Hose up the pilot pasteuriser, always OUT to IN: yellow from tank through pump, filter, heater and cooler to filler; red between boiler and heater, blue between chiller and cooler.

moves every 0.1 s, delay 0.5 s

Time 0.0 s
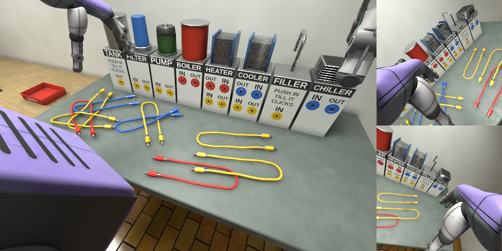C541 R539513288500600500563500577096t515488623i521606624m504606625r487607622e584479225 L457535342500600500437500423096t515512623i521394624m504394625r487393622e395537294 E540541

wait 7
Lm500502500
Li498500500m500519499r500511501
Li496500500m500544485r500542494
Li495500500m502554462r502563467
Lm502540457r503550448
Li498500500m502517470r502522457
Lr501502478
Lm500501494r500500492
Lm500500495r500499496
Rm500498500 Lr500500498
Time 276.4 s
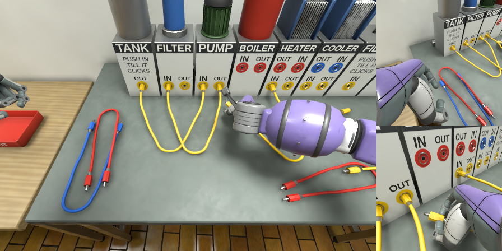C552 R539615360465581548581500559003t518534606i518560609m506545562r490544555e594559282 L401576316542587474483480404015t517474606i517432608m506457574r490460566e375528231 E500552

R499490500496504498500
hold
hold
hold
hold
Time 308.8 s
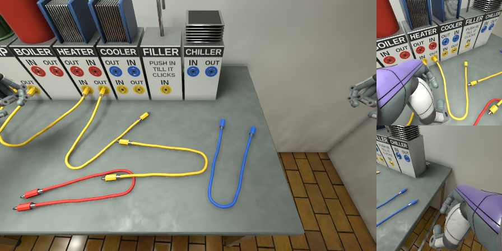C552 R601577318459587474482520596016t517525606i517569608m506543575r490540566e628528233 L400577317542587474483479404016t517475606i518431608m507457575r490460566e378545234 E500552

L548529523505477498500
L550528522506474498500
L551528522507472499500
L549528522507471500500
L549530523508470500500
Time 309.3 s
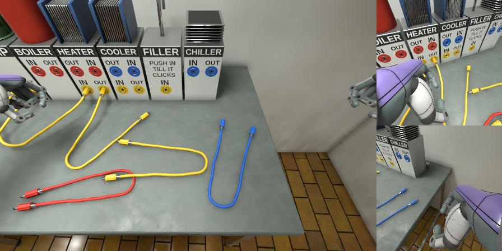C552 R601577318459587474482521596016t517525606i517569608m506543575r490540566e628528233 L414585324546587485500483402016t517475606i518431608m507457575r490460566e379551235 E500552

L547531523508471500500
L540531520506475501500
L534531517505480501500
L524527513503488501500
L514522509
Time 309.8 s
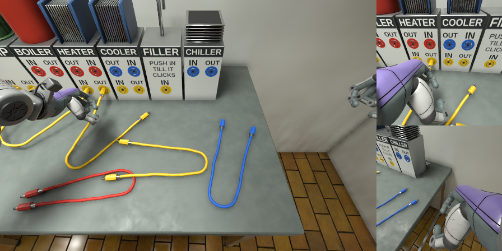C552 R601577318459587474482521596016t517525606i517569608m506543575r490540566e628528233 L440601338547586519548493413016t517475606i518431608m507457575r490460566e392574242 E500552

L506512505
hold
hold
hold
L507511510500501500500
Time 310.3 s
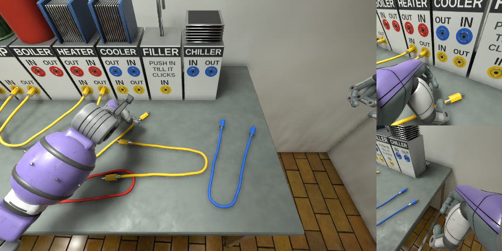C552 R601577318459587474482520596016t517525606i517569608m506543575r490540566e627528233 L455615347537585538571500430016t517475606i518431608m507457575r490460566e415592248 E500552

L514520518500503500500
L512518515
L505513507
L502509502
L501507500
hold
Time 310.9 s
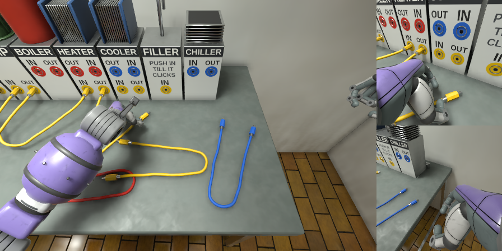C552 R601577318459587474482520596016t517525606i517569608m506543575r490540566e628528233 L458620350538585537570499429016t517475606i518431608m507457575r490460566e419593251 E500552

hold
hold
Lt500495500i500505500
hold
Li500505500
